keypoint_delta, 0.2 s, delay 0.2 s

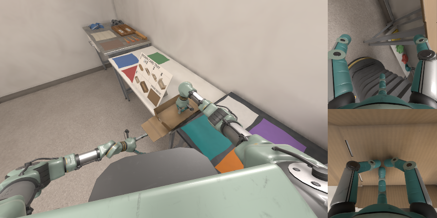R 134 689 518, 0 100 1, -99 0 -11, 11, tips 0 -13 141, 12 6 142, -12 6 142. L -156 771 296, 56 71 43, 56 -71 44, 142, tips 0 82 147, 71 -41 146, -71 -41 147. Base. Head -10 52. Camera 1501, 0 79 61, 100 0 0

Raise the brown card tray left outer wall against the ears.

R501514497516501499483500495t500491505i507504504m495504504 L511473507497501503497500501t500500500i500500500m499499499 B500500500
